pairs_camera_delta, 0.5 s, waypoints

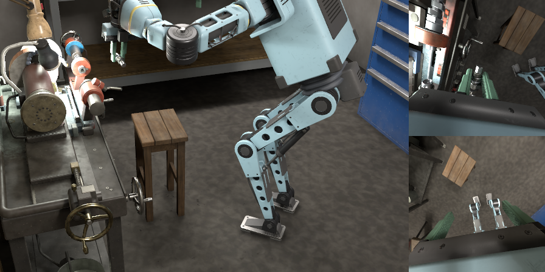R 3 -537 2039, -3 85 53, 42 -47 78, 110. L -302 -275 1806, -15 84 53, 88 -13 46, 23. Camera 1615, 3 -85 -53

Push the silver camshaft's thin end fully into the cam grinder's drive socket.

R: position x=+0 y=+0 z=+0 | L: position x=-26 y=+16 z=-27 rotation rx=-0.3 ry=+0.5 rz=+0.8 grip=-23
